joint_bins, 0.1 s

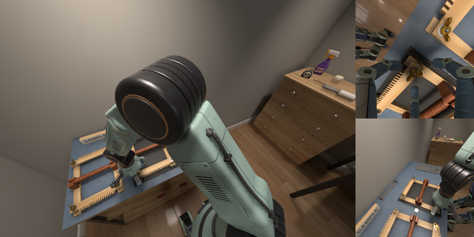R joints -39 29 116 -10 29 40, 327 274 57, 0 -1 -100, 99 13 0, 71, tips 0 -40 143, 42 24 144, -37 21 144. Torso joints 281. Base. Camera 44 177 710, 61 -28 -74, -42 -91 0

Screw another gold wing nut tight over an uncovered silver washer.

128 127 128 130 129 85 125 128 128 128 128 128 128 128 128 128 128 128 128 128
